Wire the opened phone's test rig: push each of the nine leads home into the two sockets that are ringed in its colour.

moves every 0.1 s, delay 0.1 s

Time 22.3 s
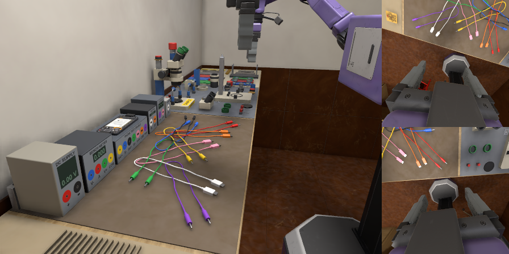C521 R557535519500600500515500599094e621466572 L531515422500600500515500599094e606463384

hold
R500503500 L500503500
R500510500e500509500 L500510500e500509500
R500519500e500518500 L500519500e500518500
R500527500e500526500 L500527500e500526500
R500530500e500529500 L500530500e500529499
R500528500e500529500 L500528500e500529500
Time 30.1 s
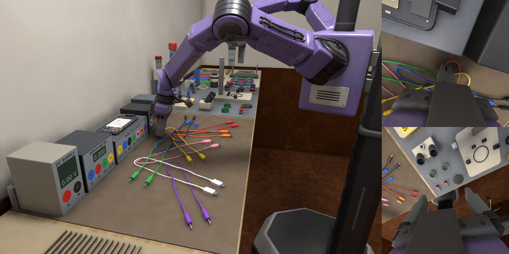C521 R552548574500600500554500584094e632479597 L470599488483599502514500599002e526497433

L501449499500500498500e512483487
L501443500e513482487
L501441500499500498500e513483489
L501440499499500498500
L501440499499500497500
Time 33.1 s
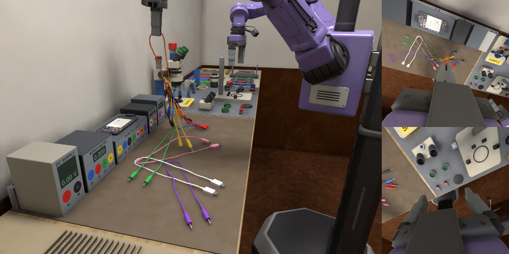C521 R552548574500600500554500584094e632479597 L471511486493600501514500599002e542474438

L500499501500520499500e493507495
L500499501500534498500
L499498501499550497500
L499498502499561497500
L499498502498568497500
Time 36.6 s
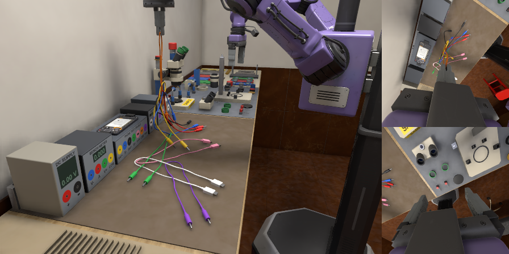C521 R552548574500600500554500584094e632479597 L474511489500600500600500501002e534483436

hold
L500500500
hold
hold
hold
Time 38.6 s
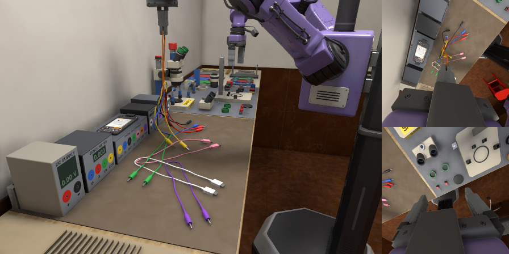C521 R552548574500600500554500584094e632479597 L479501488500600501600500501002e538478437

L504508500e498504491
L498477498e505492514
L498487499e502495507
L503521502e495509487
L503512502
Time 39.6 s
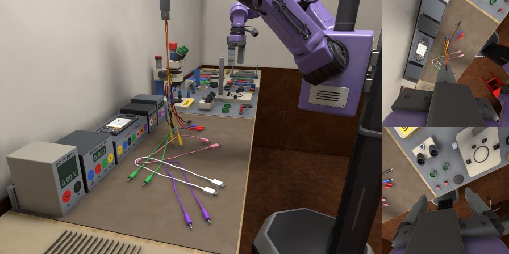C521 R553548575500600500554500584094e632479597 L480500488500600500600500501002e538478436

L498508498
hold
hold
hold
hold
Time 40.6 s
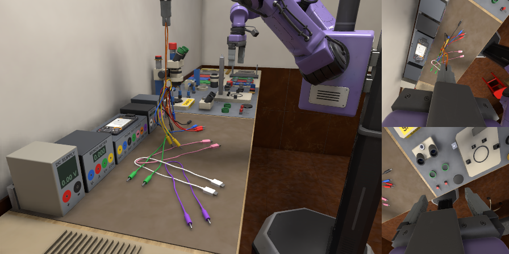C521 R552548574500600500554500584094e632479597 L480503488500600500600500501002e537479435

hold
hold
hold
hold
hold
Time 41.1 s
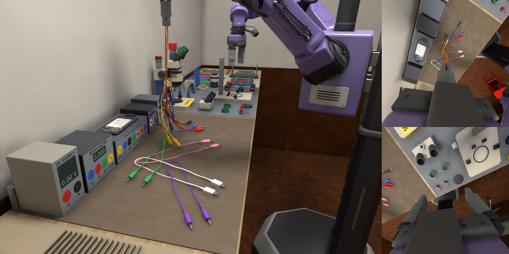C521 R552548574500600500554500584094e632479597 L480503488500600500600500501002e537479435

hold
L492517492e493512490
L488525483e491516481
L502493470e504502479
L518454464e521482486
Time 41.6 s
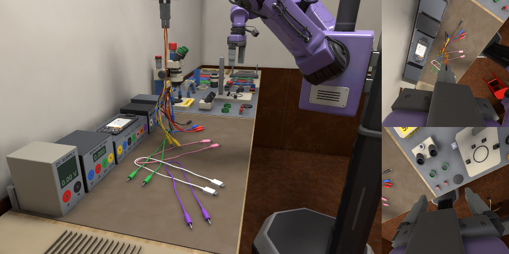C521 R553548575500600500554500584094e632479597 L478508485500600500600500501002e536482431

L511473474e511491487
L495516490e494511489
L497511497e495506495
L506478497e510488505
L502487498e505494501
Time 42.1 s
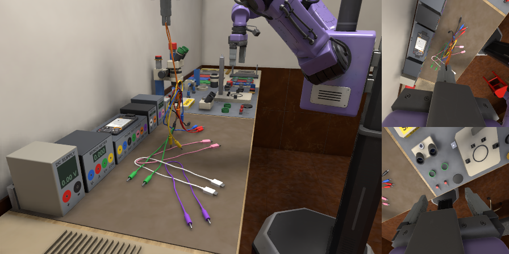C521 R552548574500600500554500584094e632479597 L479504478501600500600499501002e538480427

L494521502e491512497
L500511502e494507497
L510475497e511487506
L510469496e512484505
L504493499
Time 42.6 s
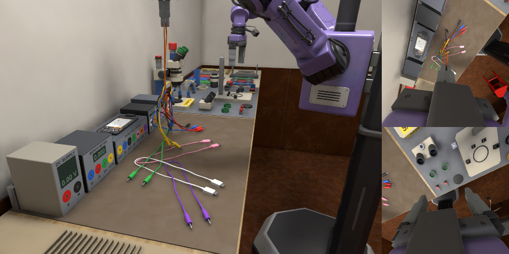C521 R552548574500600500554500584094e632479597 L480500477501600500600499501002e540478428

L497514502
hold
hold
L498503500
hold
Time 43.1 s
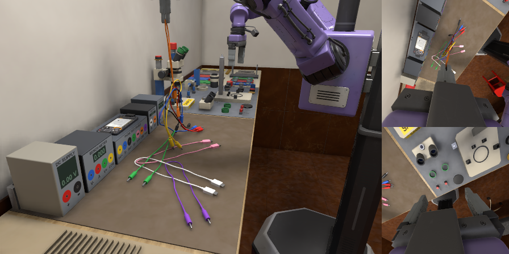C521 R552548574500600500554500584094e632479597 L479502477501600500600499501002e538480427

hold
hold
hold
hold
hold
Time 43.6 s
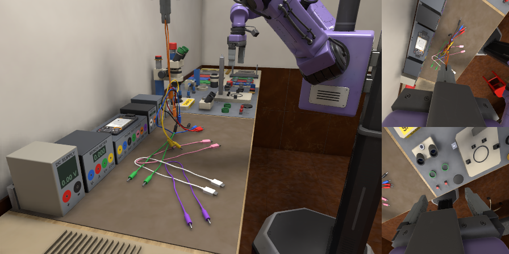C521 R552548574500600500554500584094e632479597 L480501477500600500600500501002e538480427

hold
hold
hold
hold
hold
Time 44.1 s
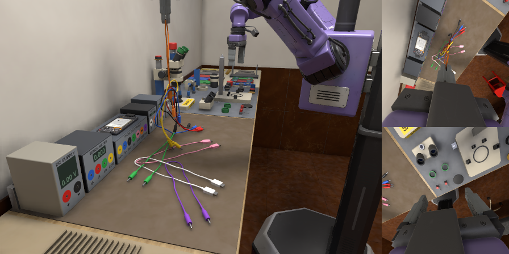C521 R552548574500600500554500584094e632479597 L480501477500600500600500501002e538480427

hold
hold
hold
hold
L500512498500491500500
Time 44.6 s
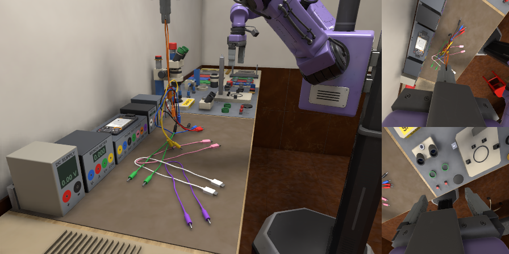C521 R552548574500600500554500584094e632479597 L480501477500600500600500501002e538480427

L499517495500482500500
L498495493500475500500
L498467492500472500500
L498480492500471500500e509487510
L500509494500471501500e503500491
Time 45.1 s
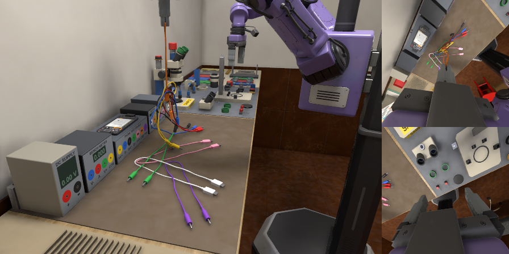C521 R552548574500600500554500584094e632479597 L479499475501600500596499527002e541477429

L500505495499471500500e505499495
L498482496500471500500
L499490498500470500500
L502515501500470500500
L503507502500471500500
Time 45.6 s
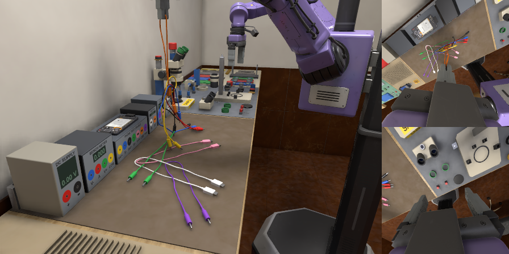C521 R552548574500600500554500584094e632479597 L479498474500600500578500563002e543475429

L500481499500471500500
L498477498500471500500e508489518
L500496501500472501500
L502511502500480501500
L500512500500489500500
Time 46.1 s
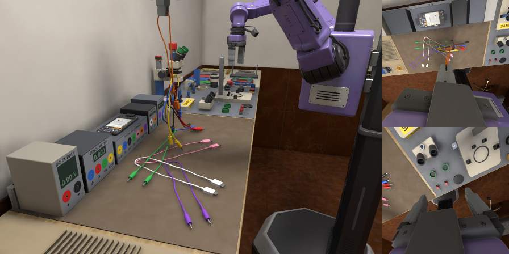C521 R553548575500600500554500584094e632479597 L479497474500600500548500588002e546472431

hold
hold
hold
hold
hold
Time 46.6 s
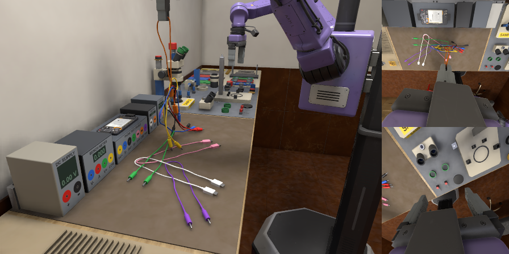C521 R552548574500600500554500584094e632479597 L479499474500600500542500591002e546472431

hold
hold
hold
hold
R500500499499501500460
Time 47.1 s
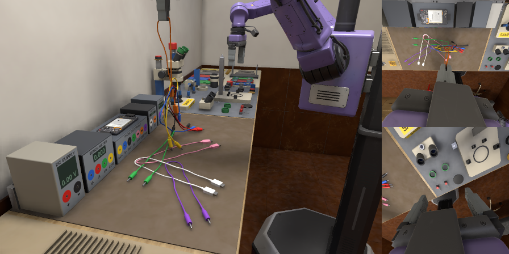C521 R552548574500600500554500584094e632479597 L479499474500600500542500591002e546472431

R498500496499501500460
R494501490496504499460
R488501482493507499476
R480502470487513498500
R472504458482518497500
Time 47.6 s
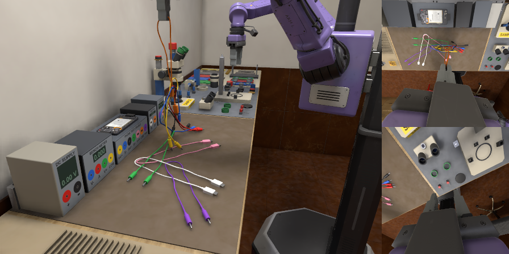C521 R550548571501600495558503581040e629480596 L479499474500600500542500591002e546472431

R464504446477524496500
R458505438474527495500
R453504432471530495500e460529491
R451504429469531495500e462531490
R449503428468532495500
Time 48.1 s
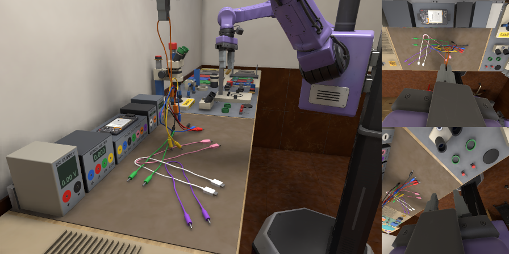C521 R533550546499592460584522549040e614490593 L479499474500600500542500591002e546472431

R448502428468533495500
R447502428468533495500
R447501429468533495500
R447501431469533495500
R447500433469532495500
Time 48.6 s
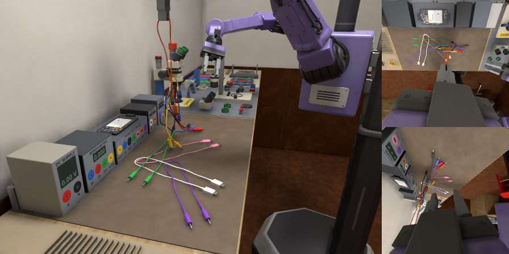C521 R514551521483572432596526503040e601504588 L479499474500600500542500591002e546472431

R451500439471530496500e477541483
R456500446474527497500e479541482
R465500458479522498500
R473499469484517498500
R483499480490511499500
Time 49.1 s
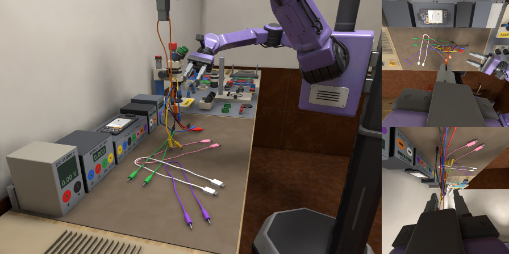C521 R497551499459547422591514461040e593518581 L479499474500600500542500591002e546472431

R490499488494506500500e496512494
Re498509498
hold
hold
R500500500500501500500
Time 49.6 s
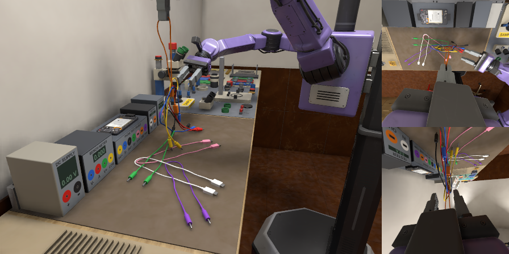C521 R493551495454542422588511454040e592521579 L479499474500600500542500591002e546472431

hold
hold
hold
hold
R499501497
R496504493
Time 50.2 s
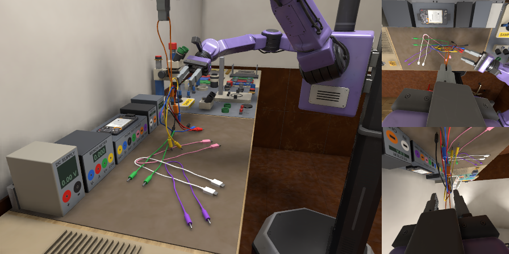C521 R493551495453542422588511453040e592521580 L479499474500600500542500591002e546472431

R491508484
R486513477
R483516471
R482516470
R486513474
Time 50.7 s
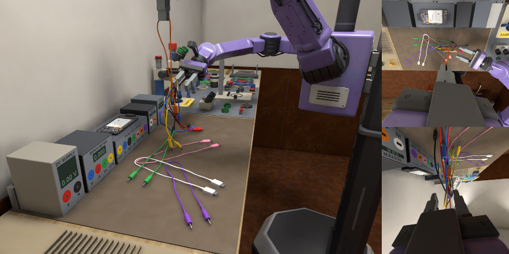C521 R488556487454542422588511453040e587525569 L479499474500600500542500591002e546472431

R490509482
R495506490
hold
R499501499
hold
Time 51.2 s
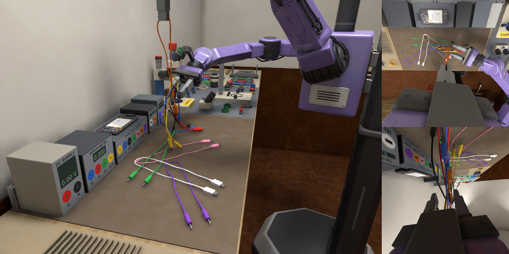C521 R485558482453542422588511453040e586528562 L479499474500600500542500591002e546472431

hold
R500499500500500500460
hold
hold
hold
hold
